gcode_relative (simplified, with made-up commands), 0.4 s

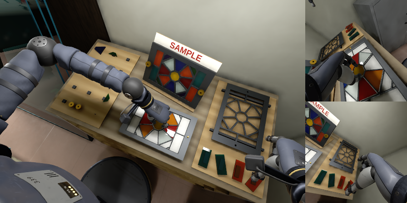R 460 -402 249, 0 0 -100, 100 0 0, 72, tips 15 -12 123, 15 106 124, 6 44 74, -10 40 66, -21 39 60. L 447 -88 37, -5 -1 -100, -16 99 0, 13, tips 15 -29 124, 15 -69 125, 7 -45 63, -10 -42 56, -22 -41 51. Base. Camera 270 -194 708, 34 25 -91, 54 -84 -3

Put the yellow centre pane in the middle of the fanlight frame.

T1 G91 G1 X0.0 Y0.0 Z0.0 A0.0 B0.0 C0.0 S71.7
T2 G91 G1 X0.0 Y0.0 Z0.0 A0.0 B0.0 C0.0 S19.8
T2 M100 (thumb) -0.6 13.7 2.0
T2 M100 (index) -0.8 -9.8 1.8
T2 M100 (middle) 0.0 0.7 4.9
T2 M100 (ring) 0.1 1.4 5.5
T2 M100 (little) 0.5 0.1 4.1
